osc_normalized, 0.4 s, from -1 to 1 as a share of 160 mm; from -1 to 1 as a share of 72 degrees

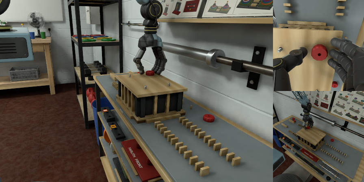R 696 40 160, 0 0 -100, 99 -12 0, 54, tips 0 -40 176, 30 37 178, 0 37 178, -30 37 178. Camera 179 -799 389, 44 83 -33, 88 -47 1

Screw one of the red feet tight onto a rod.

[-0.003, -0.005, 0.002, -0.003, -0.002, 0.647, 0.29, 0.000, 0.000, 0.000, 0.000, 0.000, 0.000, 0.000, 0.000, 0.000, 0.000, 0.000, 0.000]
